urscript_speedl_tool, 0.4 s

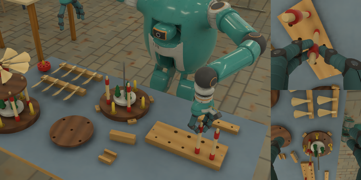R -287 569 1301, 4 100 -2, 49 0 87, 115, tips 0 -67 146, 12 65 146, -12 65 147. L 241 791 836, 5 100 3, -86 6 -51, 8, tips 0 12 144, 12 -12 146, -12 -14 146. Base. Camera 1709, 0 59 81, 100 0 0

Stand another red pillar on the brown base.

speedl(in_tool([0.000, 0.000, 0.000, 0.00, 0.00, 0.00]), a=5) # right
rq_move(21) # right
set_thumb([0.000, 0.000, 0.000]) # right
set_index([0.000, 0.000, 0.000]) # right
set_middle([0.000, 0.000, 0.000]) # right
speedl(in_tool([-0.062, -0.023, -0.106, 0.00, 0.02, 0.27]), a=5) # left
rq_move(255) # left
set_thumb([0.000, 0.000, 0.000]) # left
set_index([0.000, 0.000, 0.000]) # left
set_middle([0.000, 0.000, 0.000]) # left
set_base([0.000, 0.000, 0.000])
